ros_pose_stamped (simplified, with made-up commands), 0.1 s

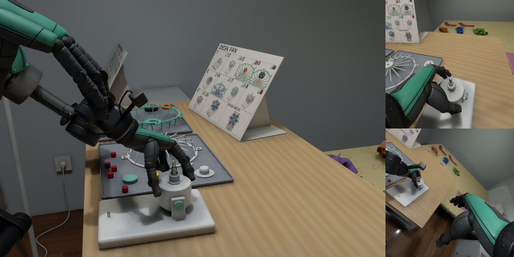R 420 -240 321, 0 0 -100, 91 42 0, 96, tips 15 -12 123, 21 106 124, 4 106 125, -13 107 122, -28 104 102. L 537 31 83, 36 -36 -86, -61 -79 8, 81, tips 15 1 125, 24 -95 126, 6 -95 126, -10 -41 59, -22 -41 53. Base. Camera 600 -621 442, -3 94 -34, 100 3 -1
right_pose: {position: {x: 0.4197, y: -0.2396, z: 0.3207}, orientation: {x: -0.540, y: -0.841, z: 0.000, w: 0.000}}
right_gripper: {position: 0.0960}
right_thumb: {thumb_x: 0.0150, thumb_y: -0.0121, thumb_z: 0.1231}
right_index: {index_x: 0.0211, index_y: 0.1057, index_z: 0.1242}
right_middle: {middle_x: 0.0040, middle_y: 0.1063, middle_z: 0.1253}
right_ring: {ring_x: -0.0125, ring_y: 0.1067, ring_z: 0.1216}
right_little: {little_x: -0.0281, little_y: 0.1044, little_z: 0.1022}
left_pose: {position: {x: 0.5373, y: 0.0307, z: 0.0826}, orientation: {x: 0.916, y: -0.303, z: 0.234, w: 0.120}}
left_gripper: {position: 0.0807}
left_thumb: {thumb_x: 0.0153, thumb_y: 0.0006, thumb_z: 0.1246}
left_index: {index_x: 0.0238, index_y: -0.0947, index_z: 0.1257}
left_middle: {middle_x: 0.0059, middle_y: -0.0955, middle_z: 0.1257}
left_ring: {ring_x: -0.0102, ring_y: -0.0410, ring_z: 0.0586}
left_little: {little_x: -0.0222, little_y: -0.0410, little_z: 0.0526}
base: {forward: 0.0000, left: 0.0000, turn_left: 0.000}

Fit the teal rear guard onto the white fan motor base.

right_pose: {position: {x: 0.4196, y: -0.2397, z: 0.3213}, orientation: {x: -0.541, y: -0.841, z: 0.001, w: -0.001}}
right_thumb: {thumb_x: 0.0149, thumb_y: -0.0120, thumb_z: 0.1231}
right_index: {index_x: 0.0211, index_y: 0.1056, index_z: 0.1243}
right_ring: {ring_x: -0.0126, ring_y: 0.1067, ring_z: 0.1216}
left_pose: {position: {x: 0.5314, y: 0.0365, z: 0.0962}, orientation: {x: 0.916, y: -0.303, z: 0.234, w: 0.119}}
left_gripper: {position: 0.0863}
left_thumb: {thumb_x: 0.0153, thumb_y: 0.0036, thumb_z: 0.1247}
left_index: {index_x: 0.0238, index_y: -0.0967, index_z: 0.1257}
left_middle: {middle_x: 0.0059, middle_y: -0.0975, middle_z: 0.1257}
left_ring: {ring_x: -0.0105, ring_y: -0.0404, ring_z: 0.0627}
left_little: {little_x: -0.0212, little_y: -0.0400, little_z: 0.0556}
